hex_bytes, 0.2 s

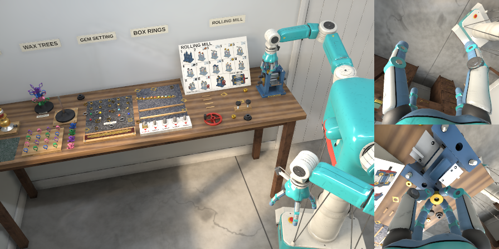R 414 1082 1633, 2 100 -1, 14 -1 -99, 19, tips 0 -16 123, 16 0 122, 0 17 123, -16 0 122. L 323 1024 692, -1 100 0, 13 0 99, 126, tips 0 73 123, 73 0 123, 0 -73 123, -73 0 123. Base. Camera 1252, -3 67 74, 100 5 0

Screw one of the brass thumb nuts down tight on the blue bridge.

80580180280A7F5D1DF85800800800800800800800800800800800800800800800800800800000800800800800800800800800800800800800800800800
